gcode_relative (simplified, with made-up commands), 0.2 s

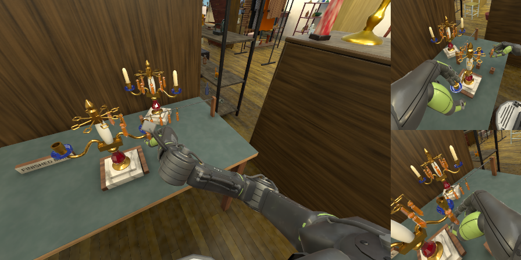R 490 37 209, 56 66 -50, 76 -65 0, 3, tips 15 35 123, 16 61 125, 7 45 63, -10 42 56, -22 41 51. L 442 378 371, -25 -43 -87, -87 50 0, 36, tips 15 -21 124, 24 -72 125, 6 -73 125, -10 -40 66, -21 -39 60. Base. Head -15 42. Camera 102 -19 572, 72 -19 -67, -26 -97 0

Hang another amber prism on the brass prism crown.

T1 G91 G1 X-26.4 Y37.3 Z18.8 A0.0 B0.0 C4.6 S0.0
T2 G91 G1 X0.0 Y0.0 Z0.0 A0.0 B0.0 C0.0 S36.5
